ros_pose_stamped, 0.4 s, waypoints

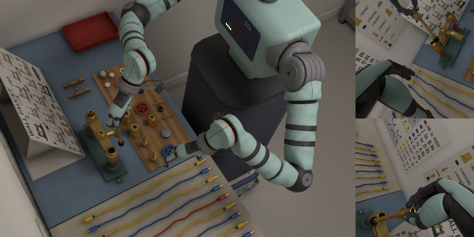R 533 78 294, 5 -6 -100, 89 46 2, 6, tips 13 30 104, 20 47 104, 6 50 105. L 410 255 244, 0 0 -100, -94 34 0, 81, tips 13 10 103, 18 -89 104, 3 -90 105. Base. Camera 813 695 1458, -32 -40 -86, -86 50 9
right_pose: {position: {x: 0.5332, y: 0.0783, z: 0.2937}, orientation: {x: 0.519, y: 0.854, z: -0.012, w: 0.038}}
right_gripper: {position: 0.0063}
right_thumb: {thumb_x: 0.0128, thumb_y: 0.0297, thumb_z: 0.1038}
right_index: {index_x: 0.0201, index_y: 0.0474, index_z: 0.1043}
right_middle: {middle_x: 0.0057, middle_y: 0.0497, middle_z: 0.1048}
left_pose: {position: {x: 0.4102, y: 0.2548, z: 0.2443}, orientation: {x: 0.575, y: -0.818, z: -0.001, w: 0.001}}
left_gripper: {position: 0.0806}
left_thumb: {thumb_x: 0.0127, thumb_y: 0.0103, thumb_z: 0.1033}
left_index: {index_x: 0.0178, index_y: -0.0890, index_z: 0.1043}
left_middle: {middle_x: 0.0034, middle_y: -0.0895, middle_z: 0.1052}
base: {forward: 0.0000, left: 0.0000, turn_left: 0.000}

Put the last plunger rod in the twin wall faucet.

right_pose: {position: {x: 0.5640, y: 0.0853, z: 0.2921}, orientation: {x: 0.496, y: 0.867, z: -0.004, w: 0.039}}
right_gripper: {position: 0.0000}
right_thumb: {thumb_x: 0.0124, thumb_y: 0.0407, thumb_z: 0.0999}
right_index: {index_x: 0.0194, index_y: 0.0447, index_z: 0.1034}
right_middle: {middle_x: 0.0052, middle_y: 0.0423, middle_z: 0.1013}
left_pose: {position: {x: 0.4104, y: 0.2544, z: 0.2446}, orientation: {x: 0.572, y: -0.820, z: -0.002, w: 0.001}}
base: {forward: 0.0003, left: 0.0000, turn_left: 0.000}
